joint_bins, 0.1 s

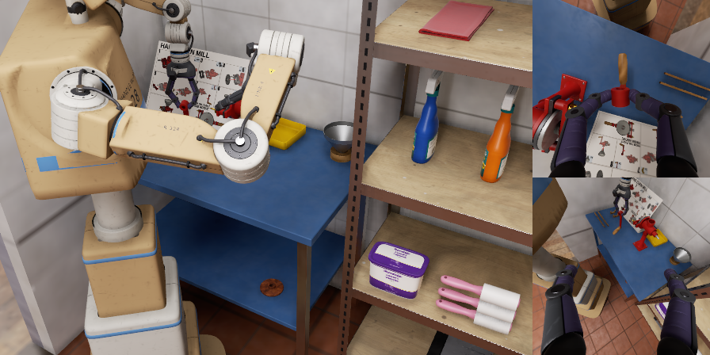R joints 78 26 -48 98 -84 21 147, 356 -29 505, -18 76 -63, 96 28 7, 126, tips 0 -74 146, 0 74 147. L joints -39 86 21 115 -75 -5 92, 209 488 239, -4 -9 -99, -95 33 1, 19, tips 0 17 145, 0 -19 146. Torso joints 713. Base. Camera 201 -1200 1104, 13 81 -57, 98 -18 -2

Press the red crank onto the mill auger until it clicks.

128 128 128 128 128 128 128 255 128 128 128 128 128 128 130 129 126 123 132 133 144 9 128 128 128 128 128 128 128 128 128 128
